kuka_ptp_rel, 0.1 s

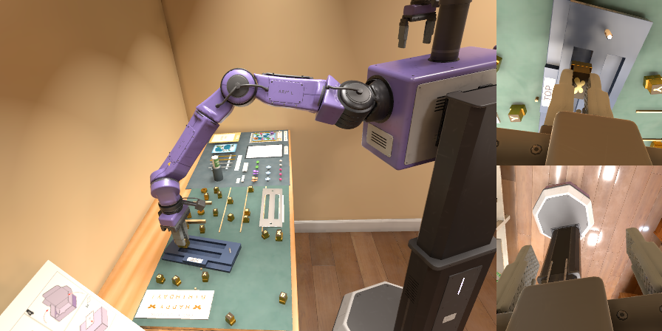R joints 152 50 65 110 -1 -127 101, 377 -194 498, 0 0 -100, 0 -100 0, 94. L joints 128 59 -58 71 47 -53 -25, 160 758 77, 0 -1 -100, 85 -52 0, 15. Torso joints 827. Base. Camera -594 673 729, 85 -17 -50, -26 -96 -11

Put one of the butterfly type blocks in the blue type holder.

R: PTP_REL {A1 -0.07, A2 -0.16, A3 0.03, A4 -0.10, A5 -0.02, A6 0.06, A7 -0.01}
L: PTP_REL {A1 -0.20, A2 0.13, A3 0.21, A4 -0.26, A5 -0.08, A6 -0.11, A7 0.16}
L: GRIP(0.5)
